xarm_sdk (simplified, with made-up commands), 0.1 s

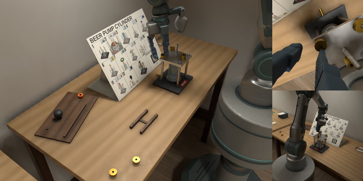R 411 146 174, -21 -1 -98, -59 -79 13, 32. Base. Camera -100 908 695, 52 -58 -62, -75 -66 0
arm.set_servo_cartesian([410.8, 146.1, 174.4, 172.4, 9.3, -38.0])
arm.set_gripper_position(302)
base.move(0.0, 0.0, 0.0)

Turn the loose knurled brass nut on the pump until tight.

arm.set_servo_cartesian([421.2, 150.7, 169.4, 172.5, 9.8, -38.0])
base.move(-0.1, 0.2, 0.0)
